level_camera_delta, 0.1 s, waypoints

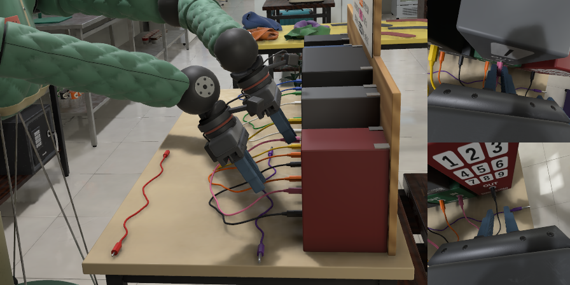R 53 447 1067, 50 87 -7, -14 0 -99, 23. L 130 407 1207, 48 87 -6, -14 1 -99, 11. Base. Camera 567, -2 32 95, 100 7 0

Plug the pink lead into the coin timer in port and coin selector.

R501500500500500501500 L509500498499501499489 B500500501
